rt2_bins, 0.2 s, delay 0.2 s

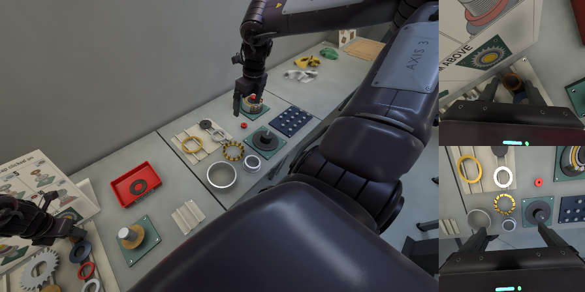R 416 -463 281, 0 0 -100, 0 -100 0, 110. L 527 268 38, 0 0 -100, -61 -80 0, 58. Base. Camera 112 -51 674, 46 -41 -79, -66 -75 0

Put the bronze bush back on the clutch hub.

0 128 128 128 128 128 128 0 128 128 128 128 128 128 186 128 128 128
